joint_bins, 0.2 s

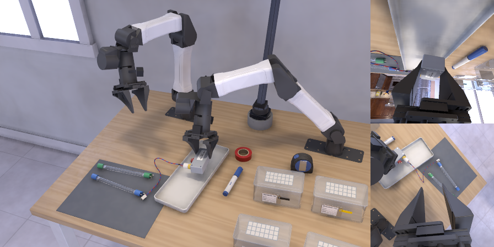R joints -19 -7 93 74 64 101, 386 -293 248, 43 32 -85, 84 -47 25, 45. L joints 62 43 60 68 119 64, 322 -95 59, 50 10 -86, -9 99 6, 44. Camera 1206 380 947, -69 -42 -60, -46 88 -8

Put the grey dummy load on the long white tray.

128 128 128 128 128 128 152 128 128 128 128 128 128 114
